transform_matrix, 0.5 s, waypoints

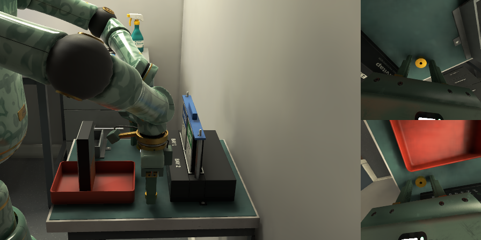R 452 -131 842, 0 0 -100, 0 100 0, 45. L 433 121 839, 0 1 -100, -70 71 1, 45. Base. Camera 417 -915 1356, 11 91 -39, 99 -10 5
right matrix: -1.000 -0.003 -0.004 0.452 -0.003 1.000 -0.003 -0.131 0.004 -0.003 -1.000 0.842; gripper: 0.045
left matrix: -0.713 -0.701 -0.002 0.433 -0.701 0.713 0.011 0.121 -0.006 0.009 -1.000 0.839; gripper: 0.045
base: 0.000 0.000 0.000

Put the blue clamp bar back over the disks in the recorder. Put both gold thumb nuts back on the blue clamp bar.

right matrix: -1.000 -0.004 -0.003 0.452 -0.004 1.000 -0.002 -0.131 0.003 -0.002 -1.000 0.841; gripper: 0.041
left matrix: -0.713 -0.701 -0.001 0.433 -0.701 0.713 0.010 0.121 -0.007 0.008 -1.000 0.838; gripper: 0.038
